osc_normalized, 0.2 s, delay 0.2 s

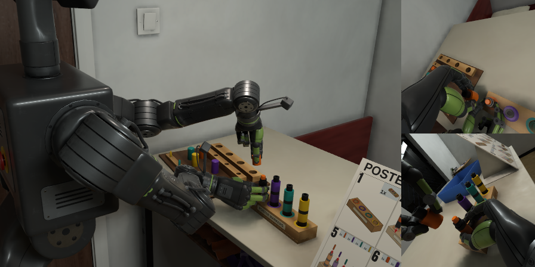R 594 19 821, 96 0 -28, 0 -100 0, 17, tips 15 31 124, 23 64 125, 6 64 126, -10 40 63, -21 39 57. L 596 48 911, 2 -14 -99, -66 -75 9, 18, tips 15 -30 124, 24 -62 125, 6 -63 125, -10 -43 56, -22 -42 51. Base. Camera -164 -784 1405, 53 77 -36, 83 -56 2

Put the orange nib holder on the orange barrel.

[0.000, 0.000, 0.000, 0.000, 0.000, 0.000, 0.94, 0.000, 0.006, 0.001, 0.000, 0.000, 0.000, 0.000, 0.000, 0.000, 0.001, -0.001, -0.011, -0.002, 0.001, -0.007, 0.004, -0.018, -0.045, 0.000, -0.003, 0.031, 0.94, 0.001, -0.003, -0.006, 0.000, 0.000, 0.000, 0.000, 0.000, 0.000, 0.000, 0.000, 0.000, 0.000, 0.000, 0.000, 0.000, 0.000, 0.000]
